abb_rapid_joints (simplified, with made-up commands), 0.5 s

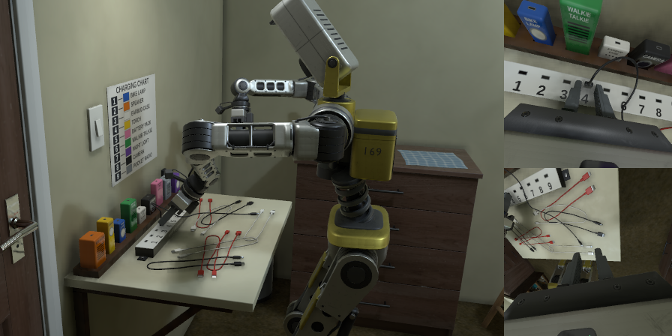R joints 101 76 -98 105 114 -87 28, 380 -311 210, -10 34 -93, 0 -94 -34, 26. L joints 90 14 -124 95 39 -60 108, 531 46 52, 65 0 -76, 1 -100 1, 25. Torso joints 426. Base. Camera -22 1434 672, 19 -94 -29, -98 -21 3
T_ROB_R: MoveAbsJ [100.9,75.9,-97.8,105.5,113.6,-87.3,28.1], v10, fine, tool0;
T_ROB_R: g_MoveTo 26.0;
T_ROB_L: MoveAbsJ [90.3,14.5,-123.5,95.4,39.3,-60.2,108.4], v10, fine, tool0;
T_ROB_L: g_MoveTo 24.8;
Set_torso [426.4];
Set_base [0.0,0.0,0.0];

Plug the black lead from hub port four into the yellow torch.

T_ROB_L: MoveAbsJ [92.7,16.2,-122.3,102.0,40.0,-64.2,109.6], v60, fine, tool0;
Set_base [0.0,-0.1,0.0];
